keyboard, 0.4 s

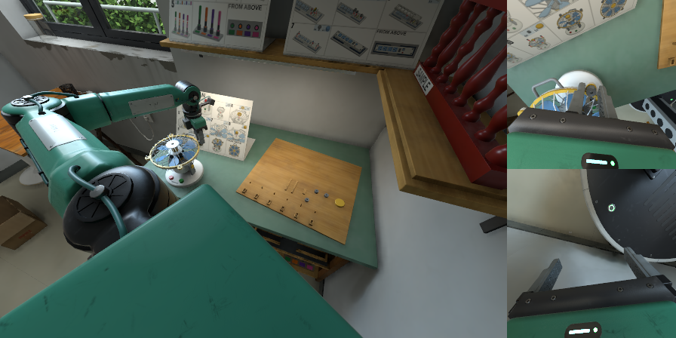R 120 1035 -390, -1 100 1, -8 -1 100, 110. L -234 512 626, 0 100 0, 61 0 -80, 23. Base. Head 46 49. Camera 1471, 0 75 66, 100 0 0

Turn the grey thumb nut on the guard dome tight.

L> x23
